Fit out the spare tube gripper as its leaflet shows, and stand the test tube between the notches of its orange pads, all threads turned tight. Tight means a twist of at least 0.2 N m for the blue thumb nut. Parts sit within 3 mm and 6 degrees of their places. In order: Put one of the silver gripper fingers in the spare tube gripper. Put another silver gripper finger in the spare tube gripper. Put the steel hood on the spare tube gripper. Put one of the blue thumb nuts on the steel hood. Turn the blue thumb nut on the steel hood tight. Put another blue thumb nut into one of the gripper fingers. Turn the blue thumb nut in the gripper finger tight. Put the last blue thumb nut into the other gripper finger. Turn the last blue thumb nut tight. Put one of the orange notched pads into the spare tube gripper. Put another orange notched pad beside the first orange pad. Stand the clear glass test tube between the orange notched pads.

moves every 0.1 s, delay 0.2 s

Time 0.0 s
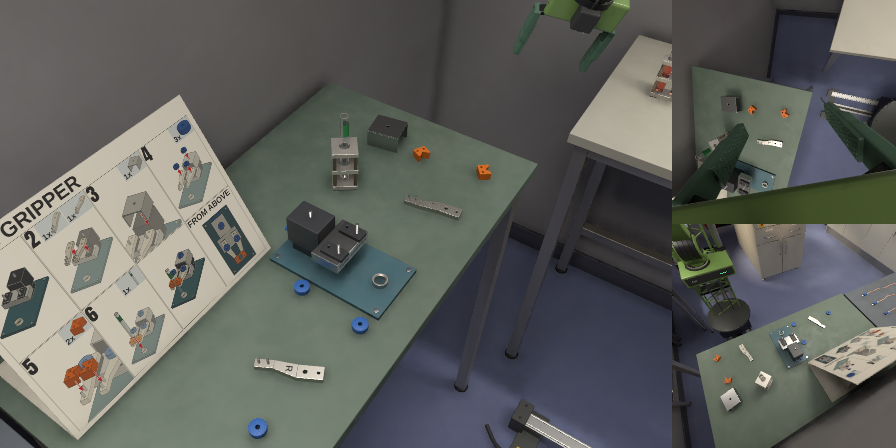C547 R587650486483595526596522484104e662517407

hold
B495500506
B483500519
B468500537
B455501551
B449503558
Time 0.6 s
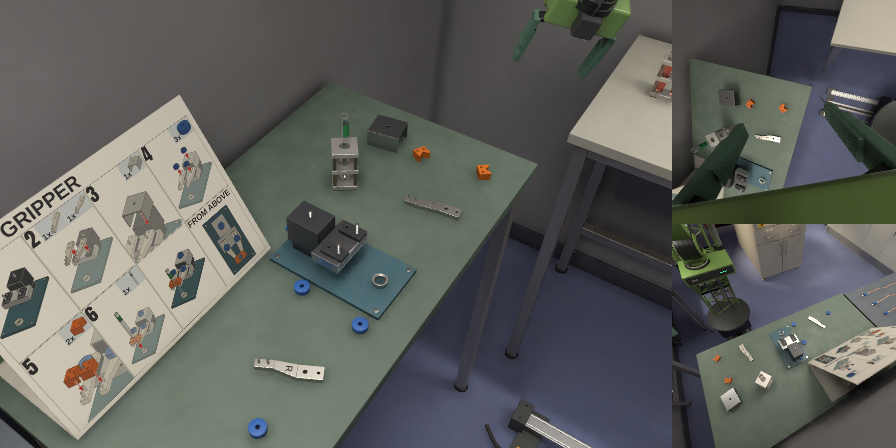C547 R586650479482595525597521487104e663517404

B451505557
B459506548
B472505533
B488502514
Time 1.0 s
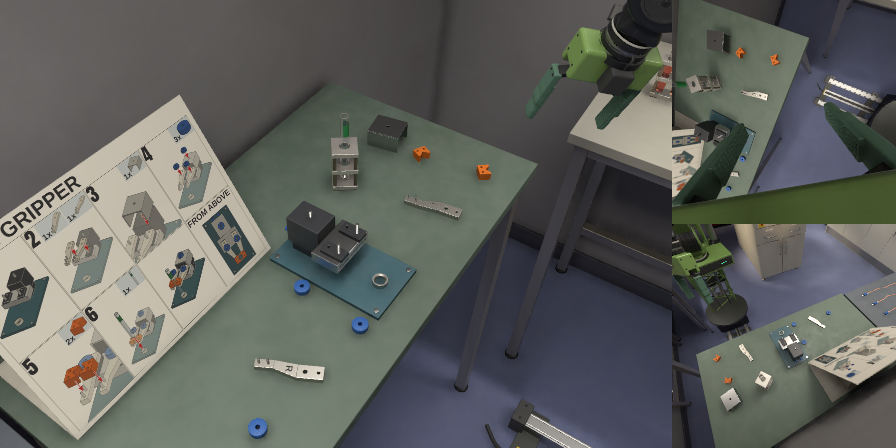C547 R583650445479595522598522502104e671517382

hold
hold
hold
hold
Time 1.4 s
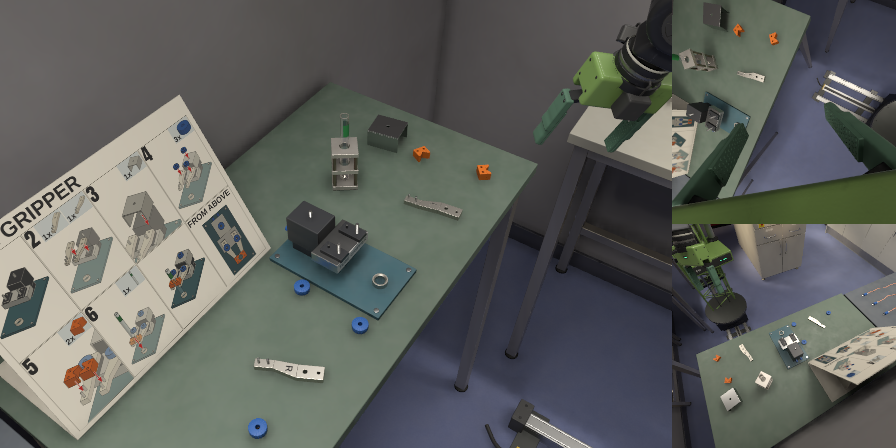C547 R583650432477595521597521507104e675517373

hold
hold
hold
R492505506498508501460
R482511512495518502460
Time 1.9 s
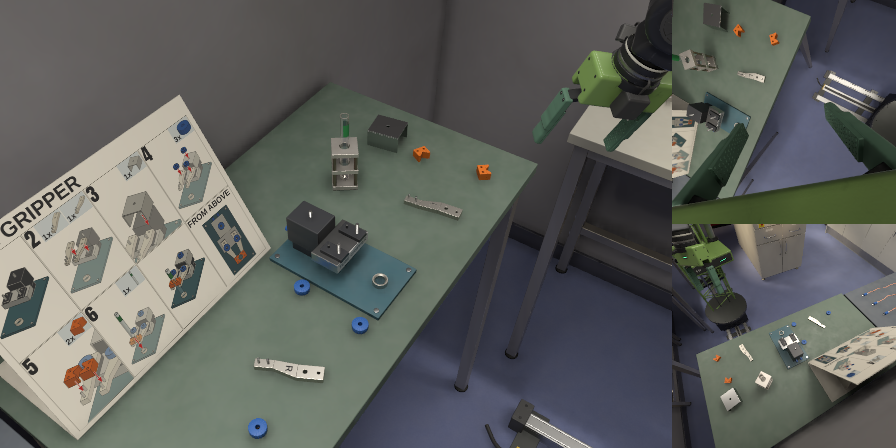C547 R583650432477595521597522507104e675517373

R471519518492528503460
R466521522490535504460
R462524525489539505460
R460526526490541505468
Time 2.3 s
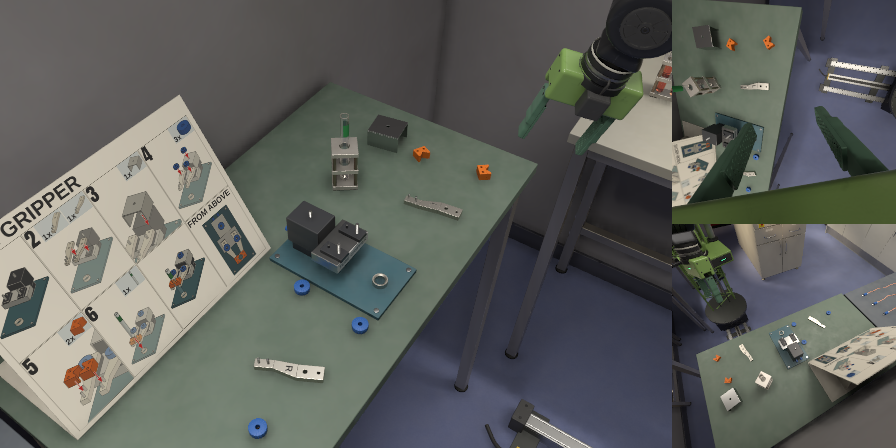C547 R576654436480596520596524483078e667522378

R461528525490541505500
R463531523490541504500
R469537521491541503500
R474542517491542501500
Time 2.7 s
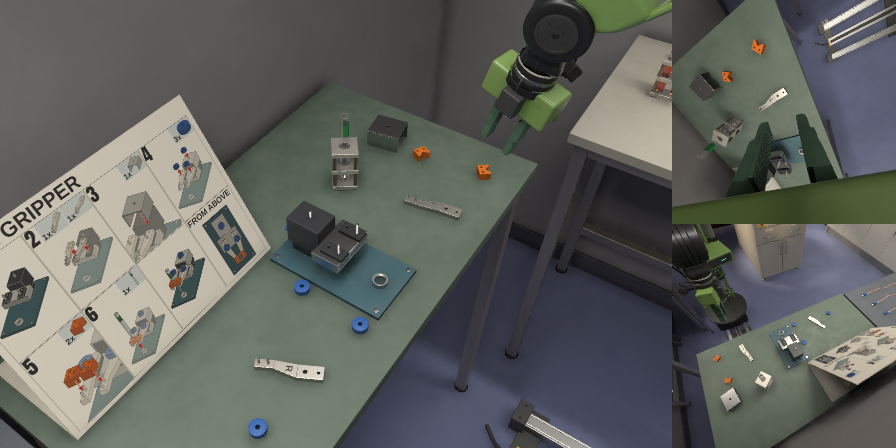C547 R558667449484598515561521424032e649534389

R480547512490542500500
R486551509491541498500
R492551505492540496500
R495548502492538496500
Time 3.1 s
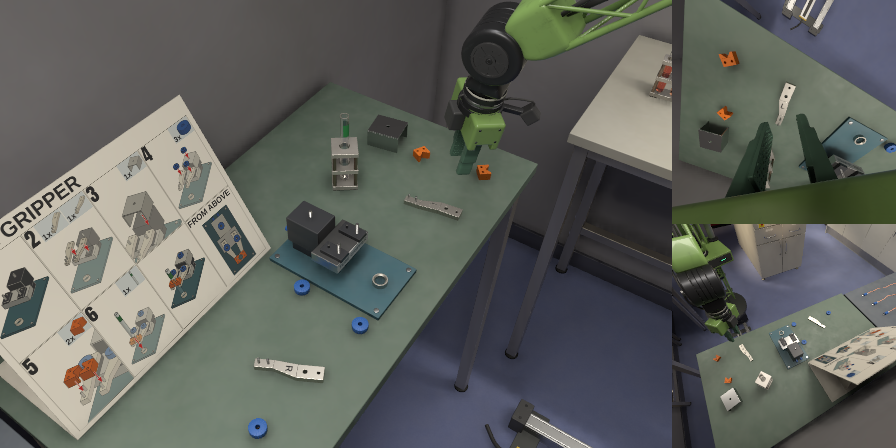C547 R548685455491599508505509400032e634550400

R499539501494529497500
R500528500497519497500
R501513499499510499500
hold
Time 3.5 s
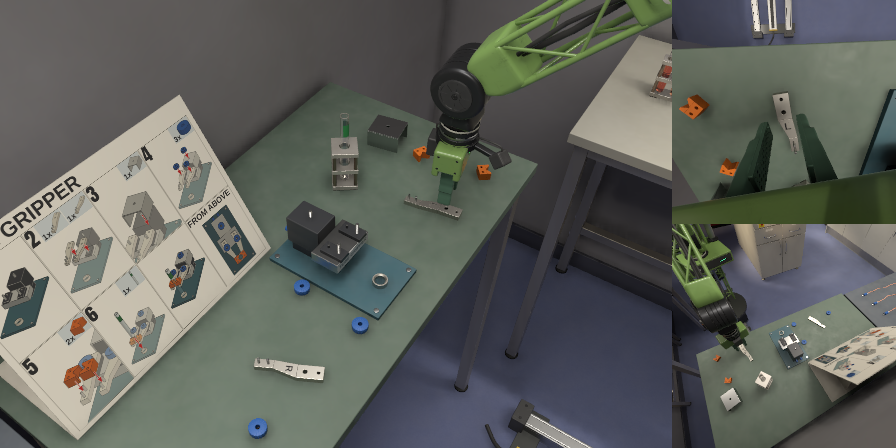C547 R546704456499600501458500409032e622565408

R501500501
hold
hold
hold
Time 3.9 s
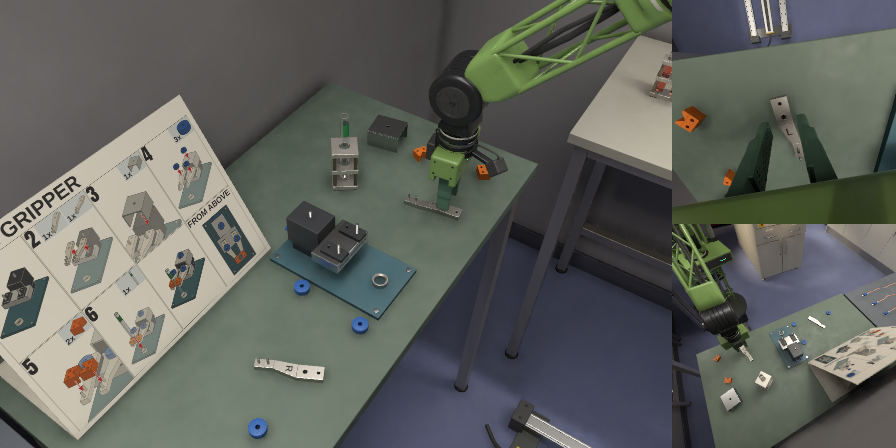C547 R546706456500600500453500412032e621568409

R500499500
hold
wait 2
R499506500
R499513500499500499500
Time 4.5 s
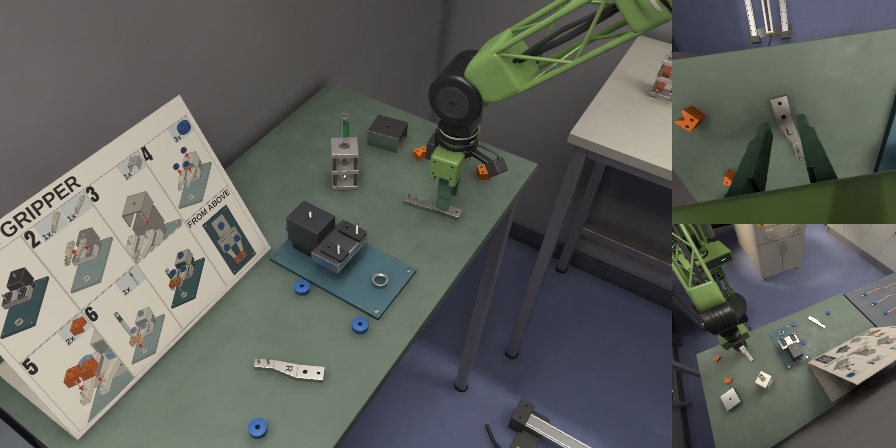C547 R546706456500600500453500412032e621568409

R499516500
R500514501500500500500
R500509500
R500507500
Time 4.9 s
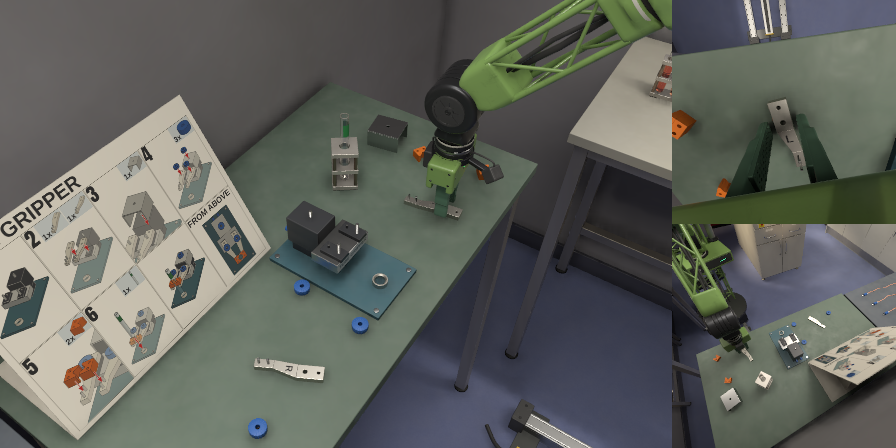C547 R546711456501600499453500412032e619571410

hold
hold
R500500500500500500468
hold
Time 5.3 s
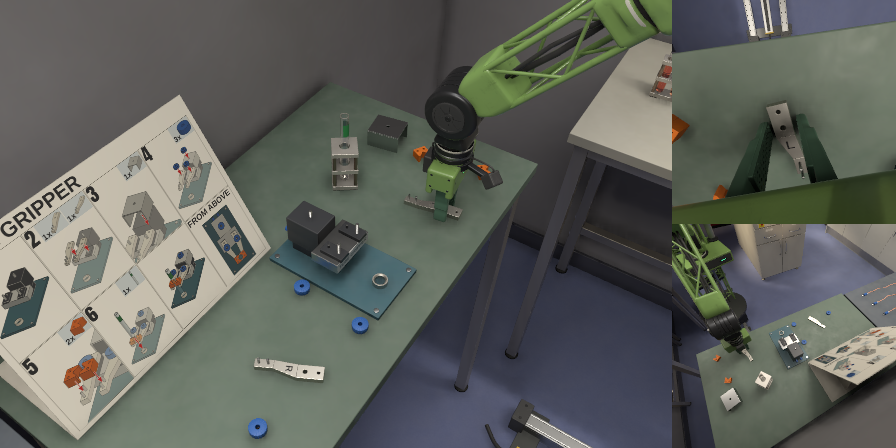C547 R546713456500600500453500412032e618572411

hold
hold
hold
hold
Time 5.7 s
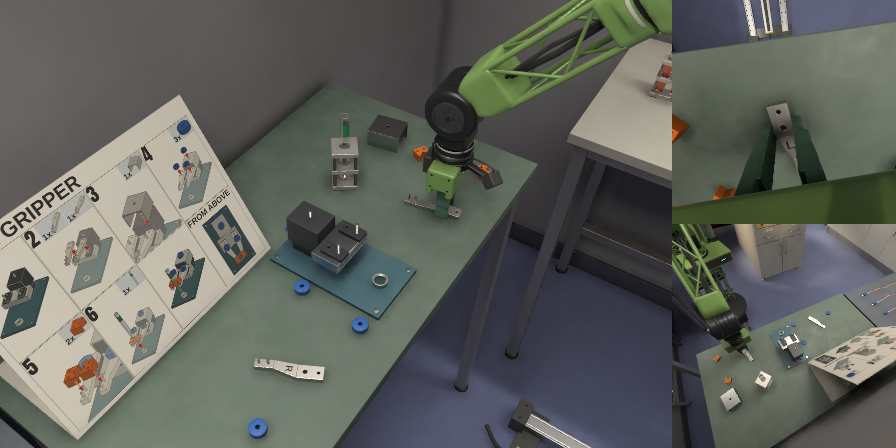C547 R546713456500600500453500412022e618572411

R500490500500493500500
R499479499500484500500
R496471496500474500500
R491471493500466500500
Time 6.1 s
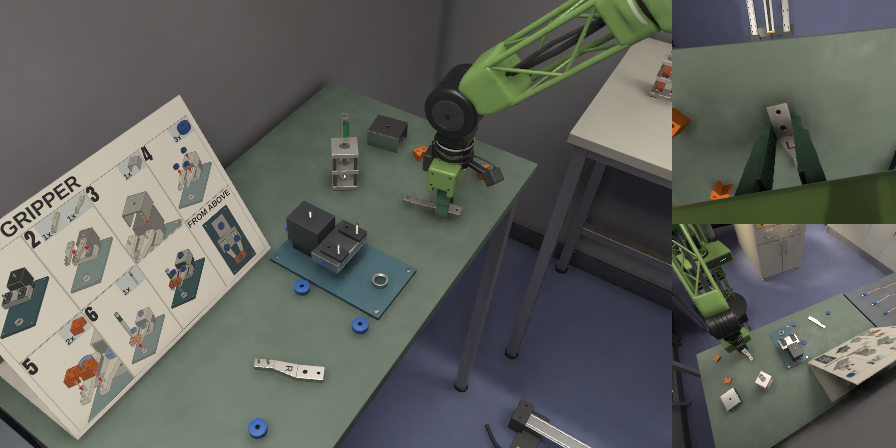C547 R546712456500600500456500410021e618571411

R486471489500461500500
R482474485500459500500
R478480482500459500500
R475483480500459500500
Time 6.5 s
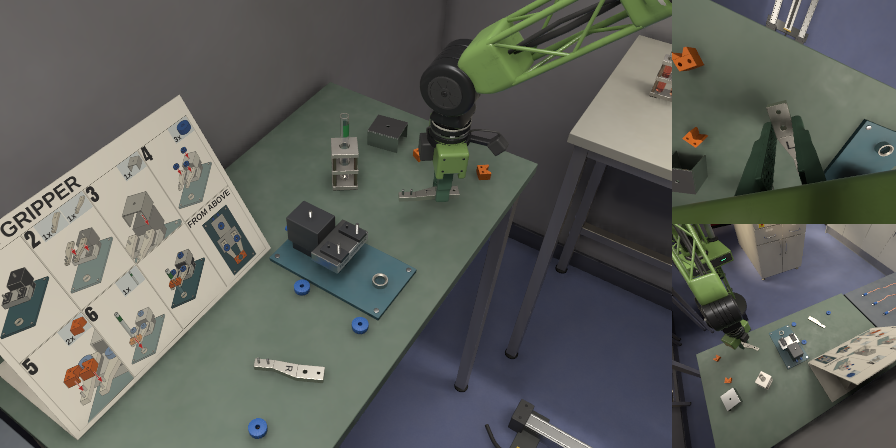C547 R542700454500600500502500400021e621566406

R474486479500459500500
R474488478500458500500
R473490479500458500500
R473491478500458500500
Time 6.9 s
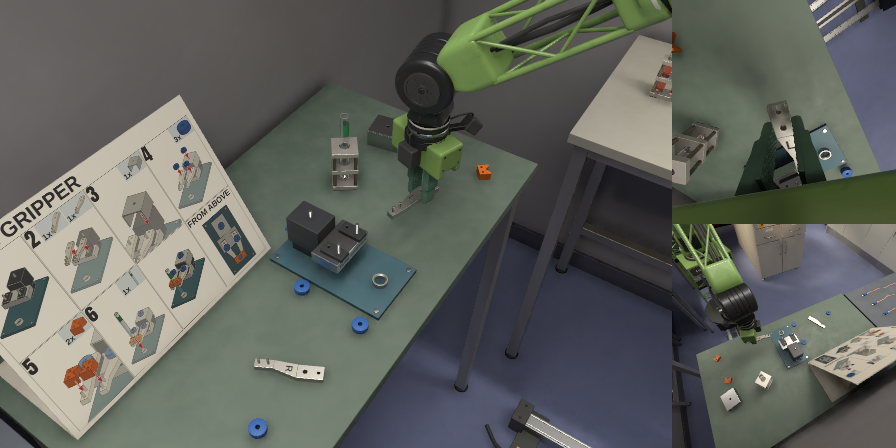C547 R532692445501600500559500419021e617566400

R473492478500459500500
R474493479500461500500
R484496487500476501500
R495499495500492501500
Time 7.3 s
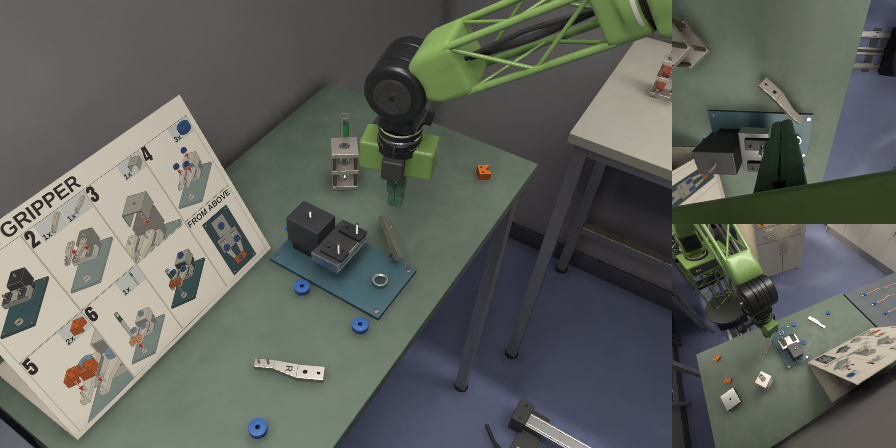C547 R519688435501600500597499475000e612568394

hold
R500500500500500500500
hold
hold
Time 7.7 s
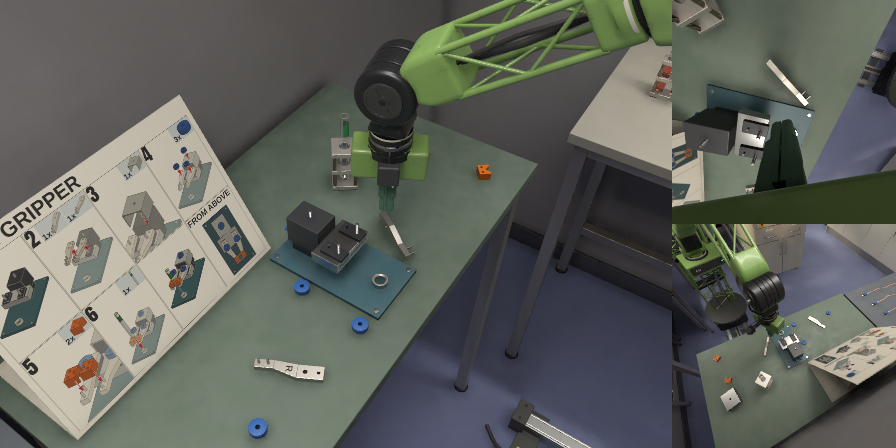C547 R517687433500600501599500489000e610569392

R498501500492509509524
R496502500484519517500
R497501504483524519500
R495502503484525518500
R496501505486526516500
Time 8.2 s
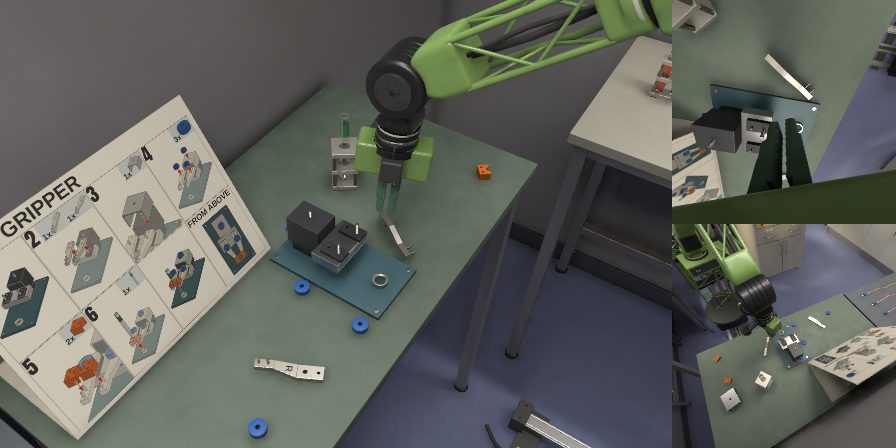C547 R516687433488599491597510476013e614567395

R497500507488526515500
R497501507489526513500
R498502508491527511500
R499501508493527509500
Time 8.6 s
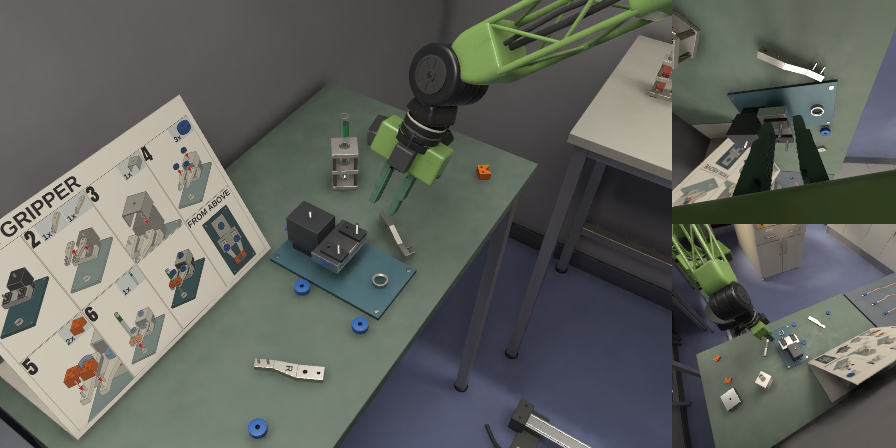C547 R514688434463591482580522444024e621562401

R499501508494527508500
R499503509494527506500
R500505510495528505500
R501505509495530503500
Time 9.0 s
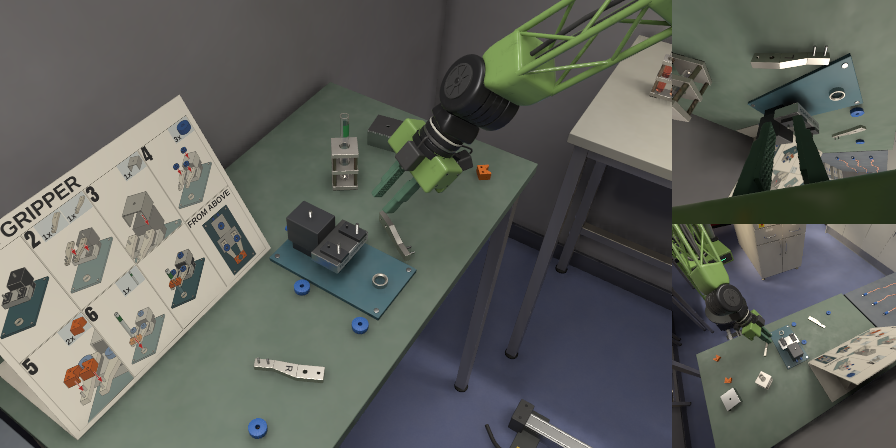C547 R513688438442581492544523413024e624559401

R503507509495533500500
R503508509495534499500
R503508509495535500500
R504508509495536501500
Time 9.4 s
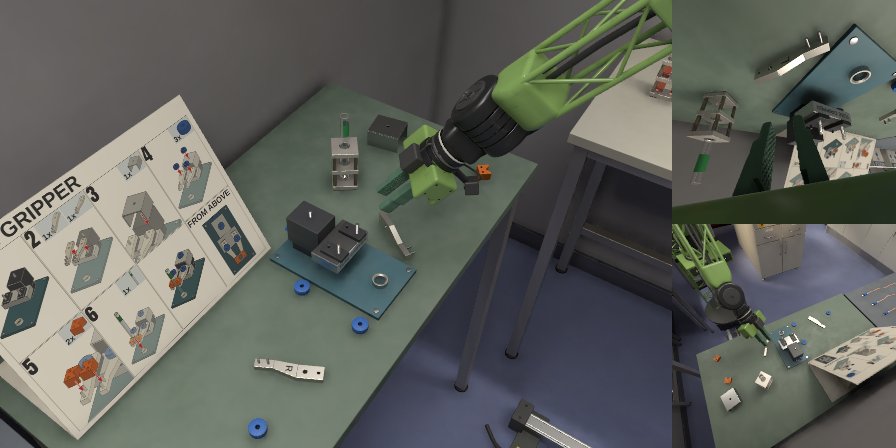C547 R514690442438578509507517402024e623558397

R504510508495538501500
R504511507495540501500
R504510505495537501500
R504508503494532500500
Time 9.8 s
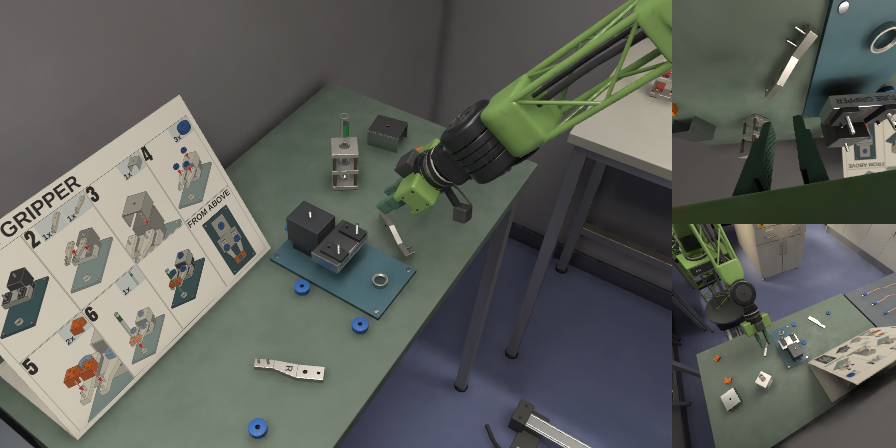C547 R516695446451580535451508413024e619560391

R504508502493528498500
R504510499492524498500
R503510498493520498500
R502505499496511499500
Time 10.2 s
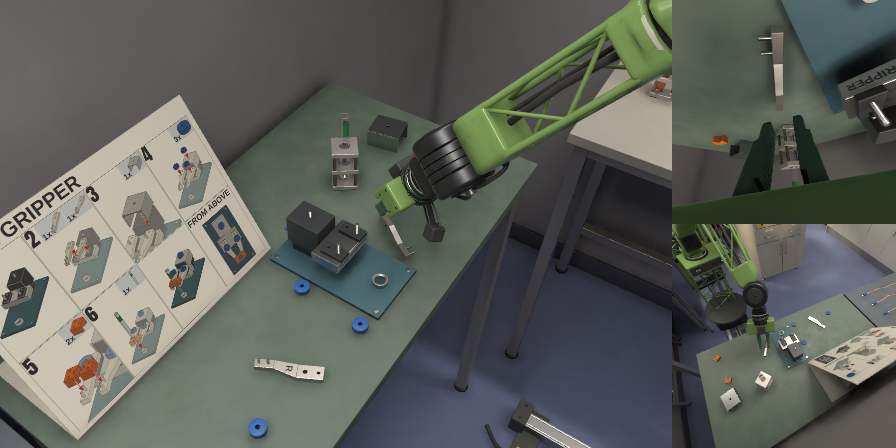C547 R518699448472584547416502447024e612565387

hold
hold
R500500500500500500500
R500502500
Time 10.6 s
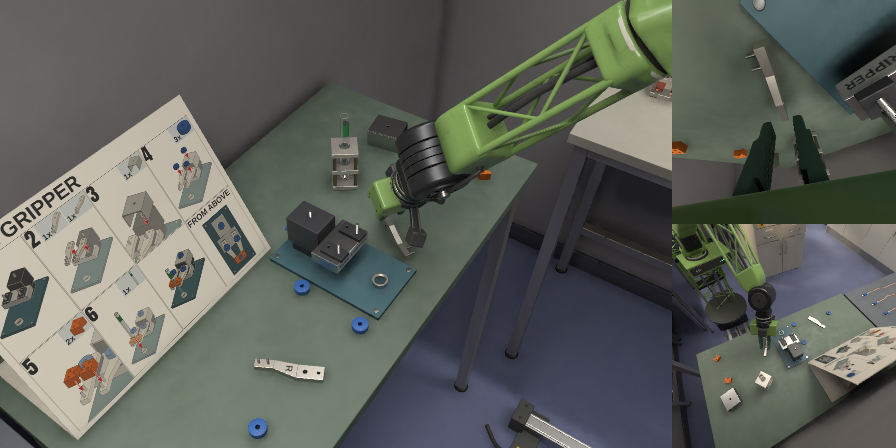C547 R519701447482588545407500463024e610568387

R500508501
R500514500
R499518500500501500500
R500515500
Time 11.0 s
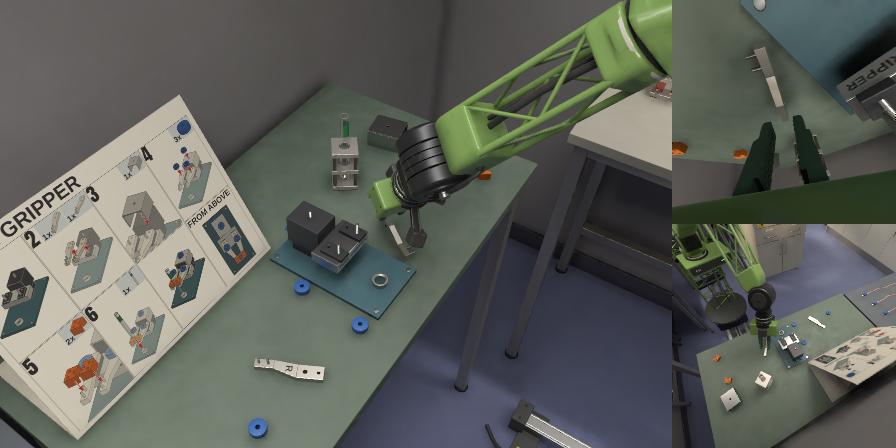C547 R519702447482588545407500463024e609568387

R500512500
R500507500
hold
hold
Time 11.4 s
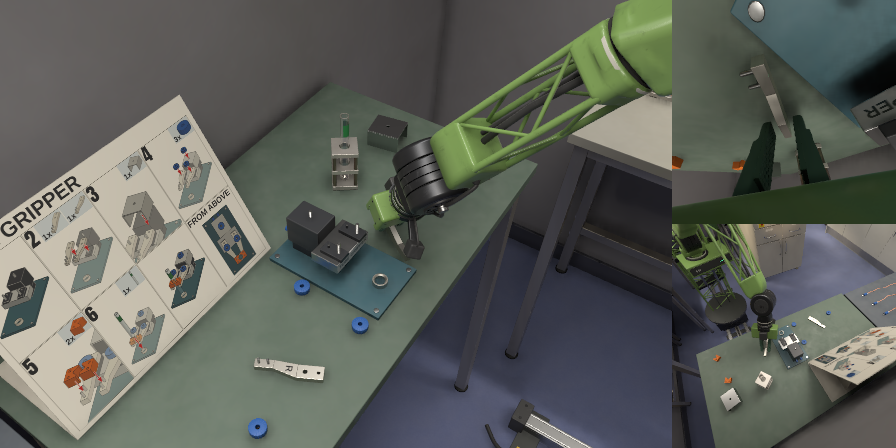C547 R519709447483588545407500464024e606572388

R500500500500500500476
hold
hold
hold
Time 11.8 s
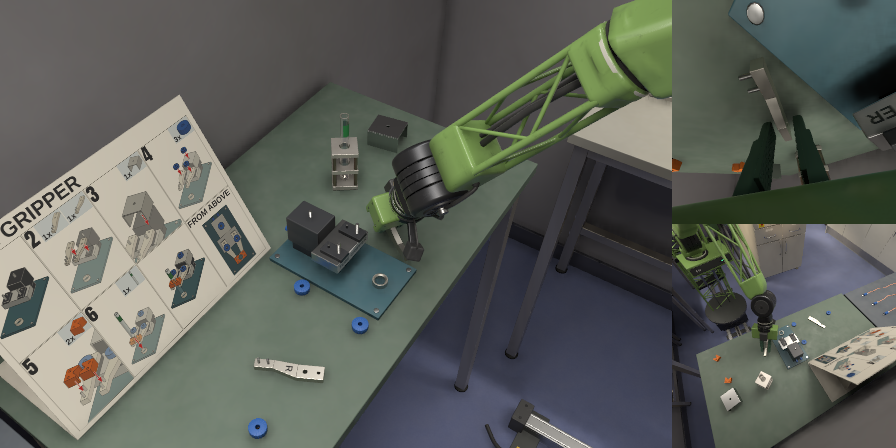C547 R519710447482588545407500464024e606573388

hold
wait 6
R501500499
hold
hold
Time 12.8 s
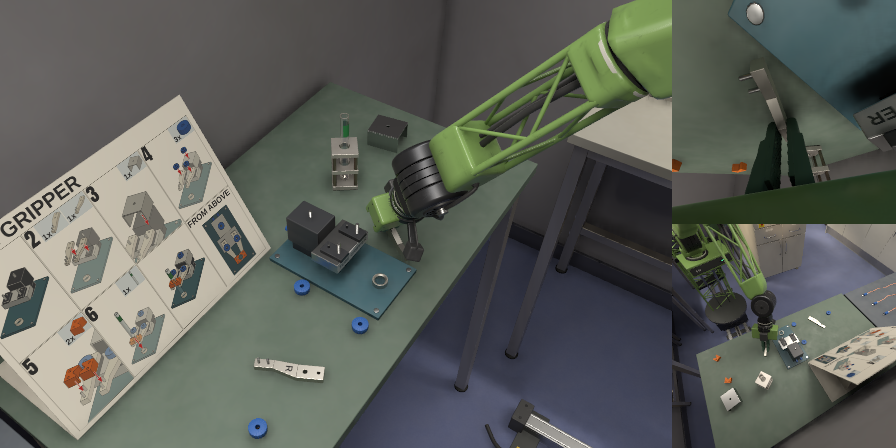C547 R519710447483588545407500464010e606573388

hold
R501492503503496497500
R504485506507492493500
R511484513512487486500
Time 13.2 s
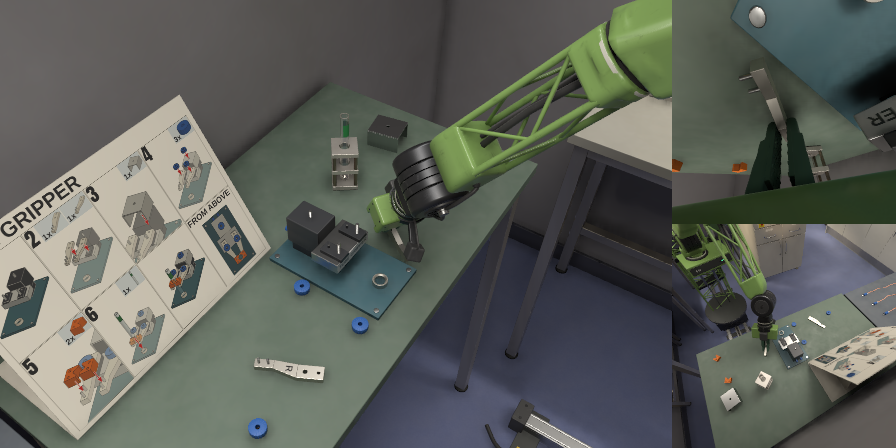C547 R519710447483588545407500464010e606573388

R517489521515484480500
R520496525516483477500
R520502524516484477500
R514508517513487480500
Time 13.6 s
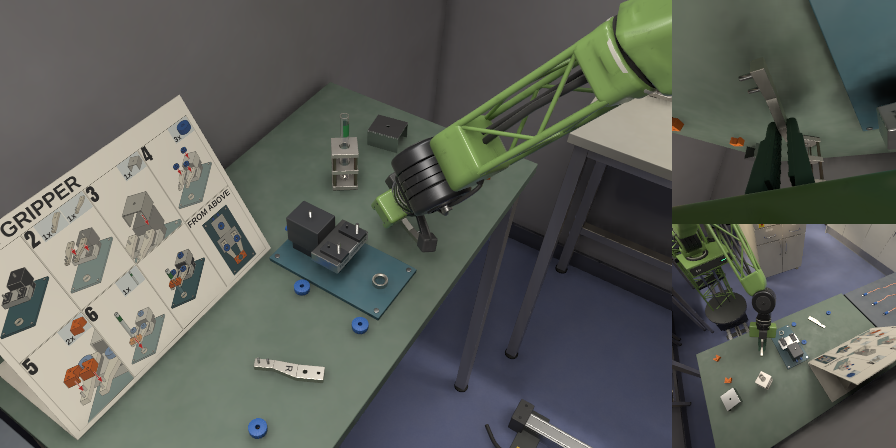C547 R523704452490583555417523449010e607571387

R507510509509491485500
R503507503505495492500
hold
hold
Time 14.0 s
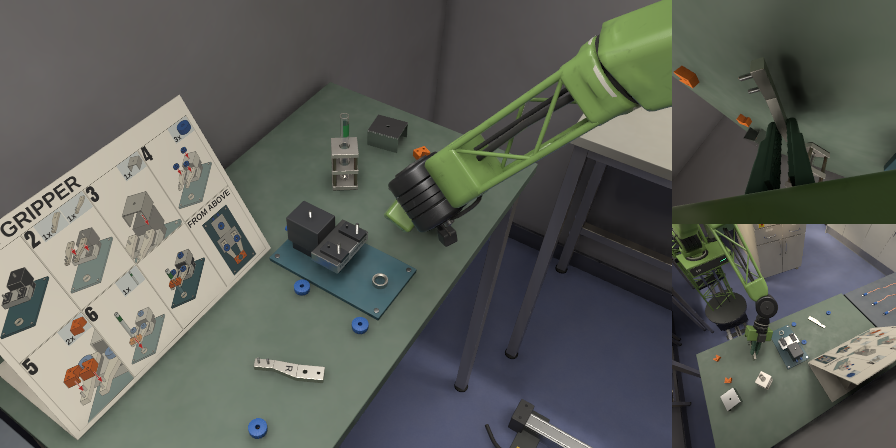C547 R529706459499574567437552442010e603576388

hold
R500502500
R500505500
R500505501
